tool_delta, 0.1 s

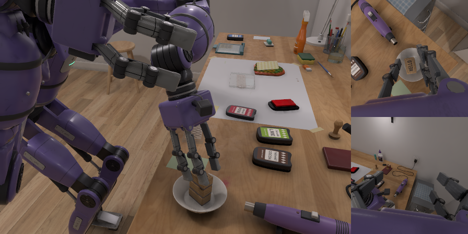R 14 118 385, 95 32 -3, -3 1 -100, 128. L 63 420 478, 29 90 -34, -77 0 -64, 50. Camera 533, 0 52 85, 100 0 0

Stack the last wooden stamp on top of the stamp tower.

R500500499 L505497460500500500540
